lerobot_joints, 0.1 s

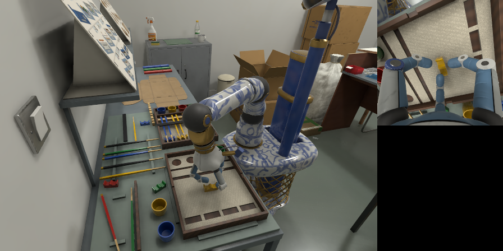R joints -59 42 -35 55 31 101 -8, 413 386 60, -25 2 -97, 75 64 -18, 34, tips 0 -25 132, 21 13 133, -22 13 133. Torso joints 327. Base. Camera 610 811 569, -21 -81 -54, -97 25 0
{"j1.pos": -59.1, "j2.pos": 42.1, "j3.pos": -35.3, "j4.pos": 54.9, "j5.pos": 31.4, "j6.pos": 100.7, "j7.pos": -7.8, "grip.pos": 24, "thumb_x.pos": 0.0, "thumb_y.pos": -25.4, "thumb_z.pos": 132.4, "index_x.pos": 21.5, "index_y.pos": 12.6, "index_z.pos": 132.8, "middle_x.pos": -21.6, "middle_y.pos": 12.6, "middle_z.pos": 132.5, "t1.pos": 327.4, "forward.pos": 0.0, "left.pos": 0.0, "turn_left.pos": 0.0}

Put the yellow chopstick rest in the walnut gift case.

{"j1.pos": -60.8, "j2.pos": 39.2, "j3.pos": -33.0, "j4.pos": 58.5, "j5.pos": 25.6, "j6.pos": 94.9, "j7.pos": -24.5, "grip.pos": 24, "thumb_x.pos": 0.0, "thumb_y.pos": -25.4, "thumb_z.pos": 132.4, "index_x.pos": 21.5, "index_y.pos": 12.7, "index_z.pos": 132.7, "middle_x.pos": -21.9, "middle_y.pos": 12.2, "middle_z.pos": 132.5, "t1.pos": 327.4, "forward.pos": -0.1, "left.pos": 0.1, "turn_left.pos": 0.0}
